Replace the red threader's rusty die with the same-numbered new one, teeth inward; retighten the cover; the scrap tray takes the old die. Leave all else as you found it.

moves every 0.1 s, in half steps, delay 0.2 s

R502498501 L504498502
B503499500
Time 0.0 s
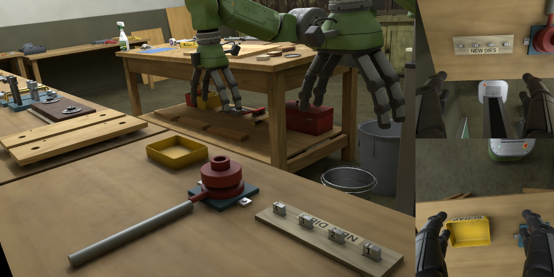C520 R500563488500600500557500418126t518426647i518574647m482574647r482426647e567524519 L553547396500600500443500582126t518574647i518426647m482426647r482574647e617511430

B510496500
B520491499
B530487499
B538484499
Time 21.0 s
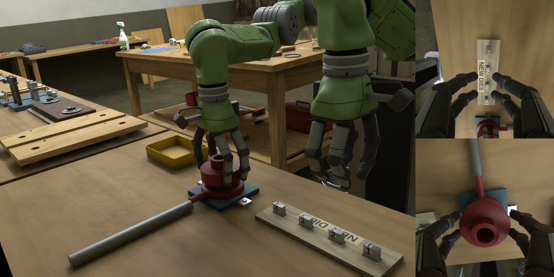C520 R500583430500600500458500591086t518449646i518551647m482551647r482449647e543520494 L546566379500600500421500438024t518520647i518480647m482480647r482520646e601525429

R502498501500618500500
R501498503500618500500
R501498503500618500500
R501500503500618500500
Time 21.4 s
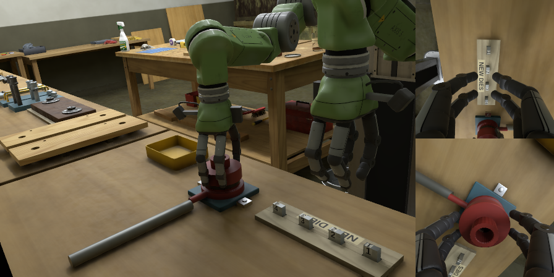C520 R500583430500600500542500591086t519450646i518551647m482551647r482449647e543524494 L546566379500600500421500438024t518520647i518480647m482480647r482520646e601525429

R501498503500616500500
R499498502500616500500
R500498500500618500500
R501500503500618500500
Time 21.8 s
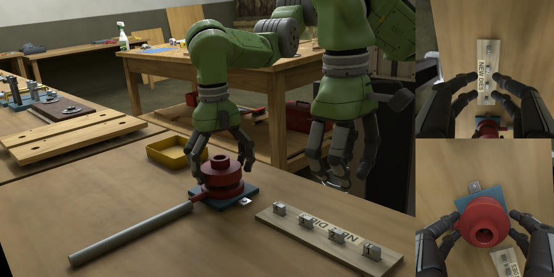C520 R500583430500600500597500525086t519450646i518551647m482551647r482449647e543528494 L546566379500600500421500438024t518520647i518480647m482480647r482520646e601525429

R501498503500618500500
R501498503500618500500
R501500503500616500500
R502500501500618500500
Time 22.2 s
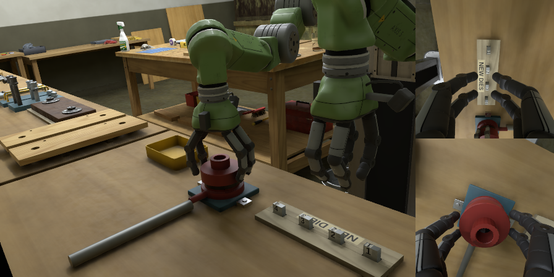C520 R500583430500600500581500441086t519450646i518551647m482551647r482449647e542531494 L546566379500600500421500438024t518520647i518480647m482480647r482520646e601525429

R501498503500618500500
R501498503500598500500t500504500i500496500m500495500r500504500
R501498503500554500500t500510500i500490500m500490500r500509500
Rt500511500i500488500m500488500r500511500
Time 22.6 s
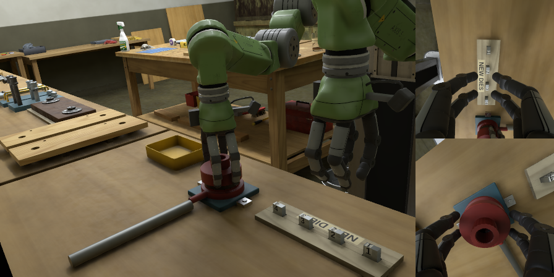C520 R500583430500600500507500400086t519450646i518551647m482551647r482449647e542534493 L546566379500600500421500438024t518520647i518480647m482480647r482520646e601525430

Rt500509500i500495500m500499500r500510500
Rt500510499i500481498m500480498r500518498
Rt500527495i500457489m500456488r500542489
Rt500542487i500438474m500437473r500560475
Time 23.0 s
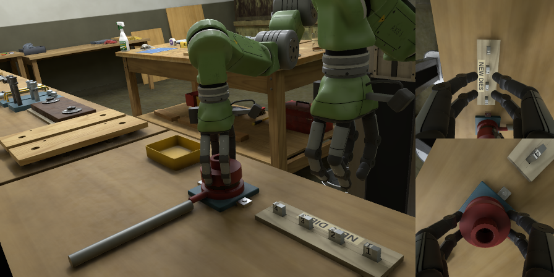C520 R500583430500600500483500401075t519456647i518546647m482547647r482455647e542534493 L546566379500600500421500438024t518520647i518480647m482480647r482520646e601525430

Rr500560474
R501498503500482500500t499542487
R501498503497438501500m500440474
R501498503497400501500
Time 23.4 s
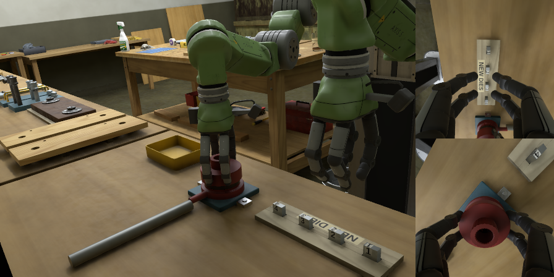C520 R500584430500600501485501401070t520457646i518543646m482543646r482456647e542534493 L546566379500600500421500438024t518520647i518480647m482480647r482520646e601525430

R501498503500386500500
R501498503500384500500
R501498503500382500500
R501498503500382500500
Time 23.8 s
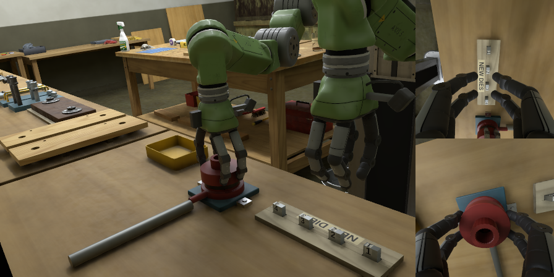C520 R500584430500600500554500416070t520457646i518543646m482544646r482457646e542533493 L546566379500600500421500438024t518520647i518480647m482480647r482520646e601525430

R502498501498382499500
R502498501498382499500
R501498503500384500500
R502498501500384500500
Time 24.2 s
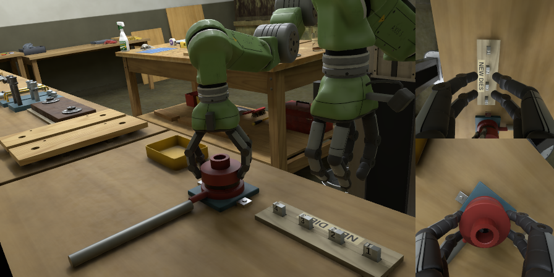C520 R500583430500600500599500488070t520457646i518543646m482544646r482457646e542530494 L546566379500600500421500438024t518520647i518480647m482480647r482520646e601525429

R502498501500384500500
R501498503498382499500
R501498503500382500500
R502498501500384500500
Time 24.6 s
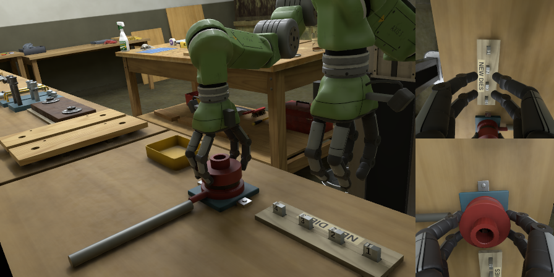C520 R500583430500600500573500568070t520457646i518543646m482544646r482457646e543528494 L546566379500600500421500438024t518520647i518480647m482480647r482520646e601525429

R502498501500384500500
R501498503500382500500
R501498503500382500500
R501498503500384500500
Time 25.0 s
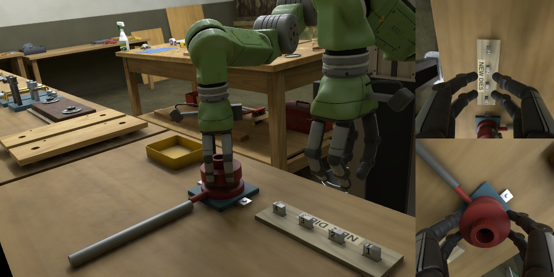C520 R500583430500600500505500600070t520457646i518543646m482544646r482457646e543525494 L546566379500600500421500438024t518520647i518480647m482480647r482520646e601525429

R501498503500384500500
R501498503500384500500
R501498503500384500500
R501498503500404500500t499526495i501461490m501460490r501539490
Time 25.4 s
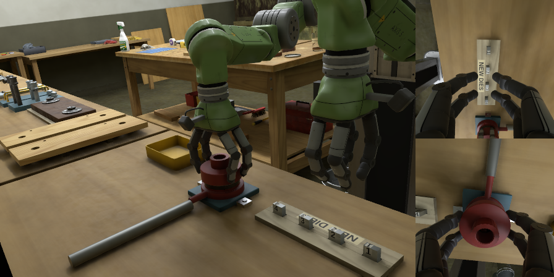C520 R500583430500600500427500568070t520457646i518543646m482544646r482457646e543522494 L546566379500600500421500438024t518520647i518480647m482480647r482520646e601525429

R501498503500446500500t500505500i500493500m500493500r500507500
R501498503500482500500t500499500i500501500m500501500r500499500
Rt500499500i500501500m500501500r500499500
Rt500499500i500501500m500501500r500499500
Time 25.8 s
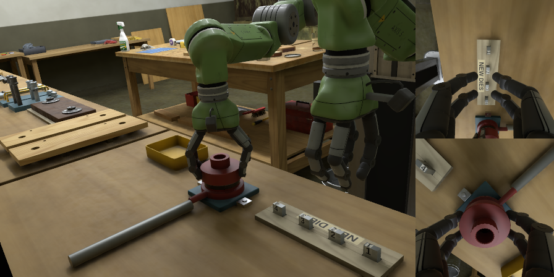C520 R500583430500600500400500507073t520456646i518545647m482545646r482455647e543519494 L546566379500600500421500438024t518520647i518480647m482480647r482520646e601525429

Rt500498500i500501500m500502500r500499500
Rt499494500i500505500m500505500r500495500
Rt499494500i500506500m500505500r500494500
Rt499496500i500504500m500503500
R502498501500534500500t499500500i500501500r500499500
R502498501500582500500r500501500
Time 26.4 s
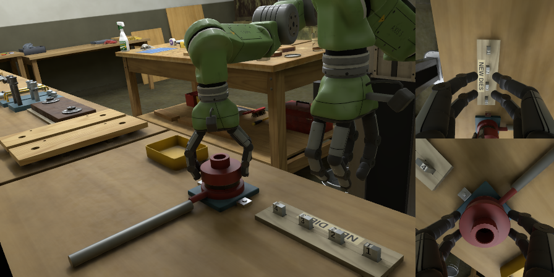C520 R500583430500600500400500507084t519450646i518550647m482550646r482450647e543519494 L546566379500600500421500438024t518520647i518480647m482480647r482520646e601525429

R501500503500612500500
R501500503500618500500
R501498503500618500500
R501498503500618500500
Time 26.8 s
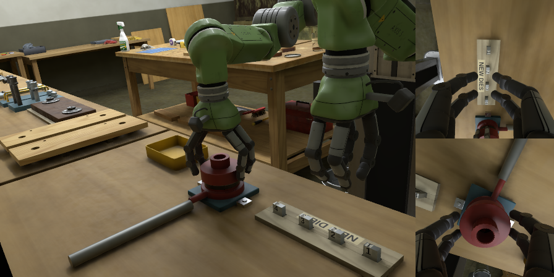C520 R500583430500600500416500554086t518450646i518551647m482551646r482449647e543521494 L546566379500600500421500438024t518520647i518480647m482480647r482520646e601525429

R501498503500618500500
R501498503500618500500
R501500503500618500500
R501500503500618500500
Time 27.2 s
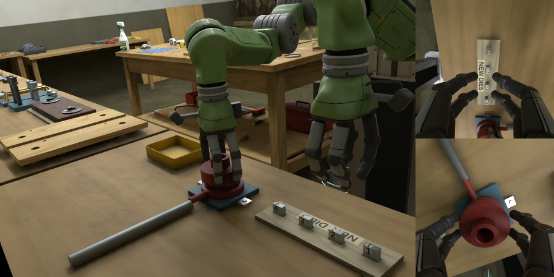C520 R500583430500600500489500599086t518450646i518551647m482551646r482449647e543525494 L546566379500600500421500438024t518520647i518480647m482480647r482520646e601525429

R502498501500618500500
R502498501500618500500
R501498503500618500500
R501498503500618500500
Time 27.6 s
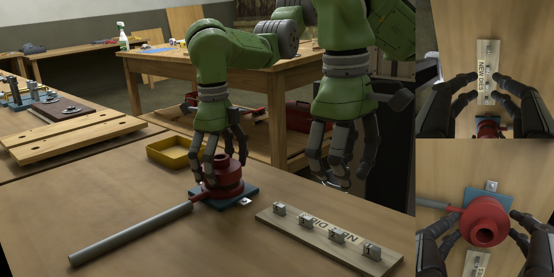C520 R500583430500600500570500572086t518450646i518551647m482551646r482449647e543529494 L546566379500600500421500438024t518520647i518480647m482480647r482520646e601525429

R499498502500618500500
R501500503500618500500
R502500501500618500500
R502498501500618500500
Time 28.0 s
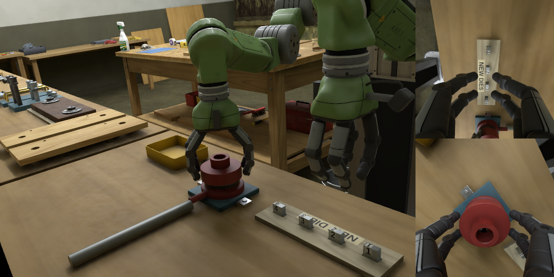C520 R500583430500600500600500491086t518450646i518551647m482551646r482449647e543532494 L546566379500600500421500438024t518520647i518480647m482480647r482520646e601525429

R501498503498618499500
R501498503498618499500
R501500503501618498500
R501498503501616498500t500501500i500499500m500498500r500501500
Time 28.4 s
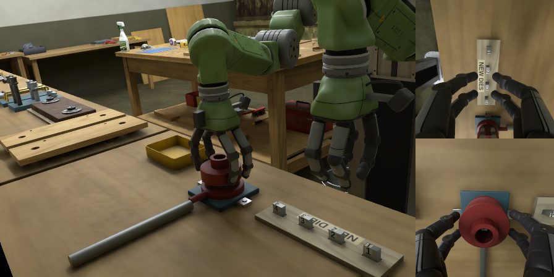C520 R500583429499600500557500418086t518450646i518551647m482551646r482449647e542534493 L546566379500600500421500438024t518520647i518480647m482480647r482520646e601525430

R501498503500582500500t500506500i500493500m500493500r500507500
R501498503499536502500t500512500i500488500m500488500r500512500
Ri500488500m500489500r500511500
Rt500498500i500498500m500497500r500503500
